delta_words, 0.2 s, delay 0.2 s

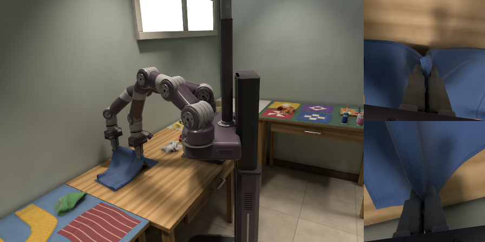R -445 602 1342, 0 100 -1, -62 0 -78, 9. L -277 602 1217, -1 100 0, -63 0 -78, 8. Base. Camera 1485, -2 32 95, 100 7 0

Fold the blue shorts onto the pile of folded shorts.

R up 37 close 4 L up 37 near 1 close 4 B500500500
